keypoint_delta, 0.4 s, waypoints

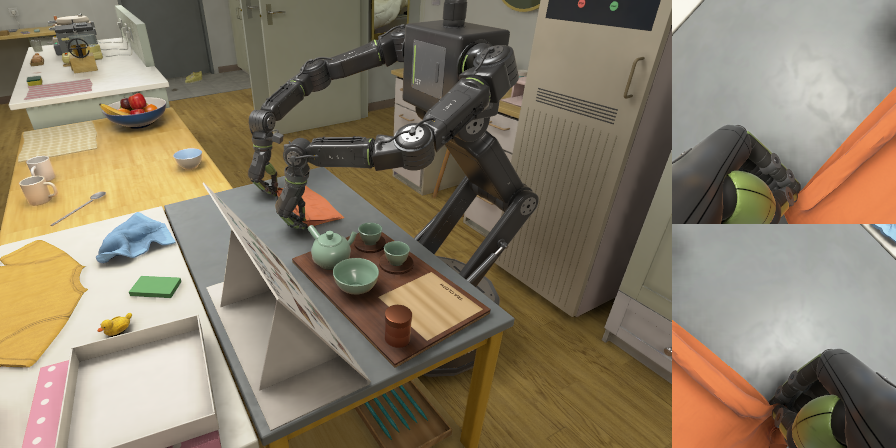R -219 665 1309, 44 88 21, -69 47 -54, 0, tips 18 50 119, 23 58 127, 4 44 124, -13 47 122, -28 49 109. L -120 666 1113, 43 88 22, 85 -48 24, 0, tips 16 -45 122, 22 -50 126, 4 -50 127, -12 -47 122, -28 -49 109. Base. Camera 1444, -2 52 85, 100 3 0

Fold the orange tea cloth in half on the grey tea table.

R497502500509493507489507491t498473505i499514499m499528503r499530502l498525502 L498501499509495503491505498t499520502i501477502m500479500r499471501l497474501 B500500500
